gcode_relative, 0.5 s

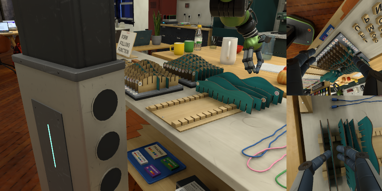R 666 -195 126, -30 -28 -91, -90 40 17, 12, tips 0 -15 145, 12 14 147, -12 14 147. L 338 485 209, 30 -31 -90, 93 31 20, 94, tips 0 56 146, 12 -55 147, -12 -55 146. Base. Camera -376 -434 381, 72 60 -36, 64 -77 -1

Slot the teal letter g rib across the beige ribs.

T1 G91 G1 X-0.3 Y0.4 Z-2.5 A0.0 B0.0 C0.0 S11.6
T2 G91 G1 X0.0 Y0.0 Z0.0 A0.0 B0.0 C0.0 S94.8
